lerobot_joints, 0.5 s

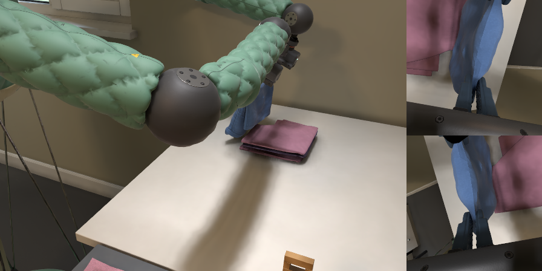R joints 70 8 -83 83 88 -72 8, 721 279 191, -21 40 -90, 85 -38 -36, 7. L joints 74 51 -86 89 89 -101 -75, 772 390 188, -36 8 -93, -85 38 37, 8. Torso joints 780. Base. Camera 664 -806 622, -7 88 -47, 100 8 0
{"right_j1.pos": 69.8, "right_j2.pos": 7.6, "right_j3.pos": -83.0, "right_j4.pos": 82.9, "right_j5.pos": 87.9, "right_j6.pos": -72.2, "right_j7.pos": 8.2, "right_grip.pos": 6, "left_j1.pos": 74.0, "left_j2.pos": 51.3, "left_j3.pos": -85.6, "left_j4.pos": 88.7, "left_j5.pos": 88.9, "left_j6.pos": -101.2, "left_j7.pos": -75.3, "left_grip.pos": 8, "t1.pos": 779.7, "forward.pos": 0.0, "left.pos": 0.0, "turn_left.pos": 0.0}

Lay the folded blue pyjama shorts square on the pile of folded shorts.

{"right_j1.pos": 66.7, "right_j2.pos": 6.8, "right_j3.pos": -81.0, "right_j4.pos": 73.5, "right_j5.pos": 92.3, "right_j6.pos": -72.9, "right_j7.pos": -1.3, "right_grip.pos": 5, "left_j1.pos": 73.5, "left_j2.pos": 43.6, "left_j3.pos": -88.1, "left_j4.pos": 77.0, "left_j5.pos": 88.4, "left_j6.pos": -102.9, "left_j7.pos": -79.0, "left_grip.pos": 6, "t1.pos": 780.1, "forward.pos": -0.1, "left.pos": 0.0, "turn_left.pos": 0.0}
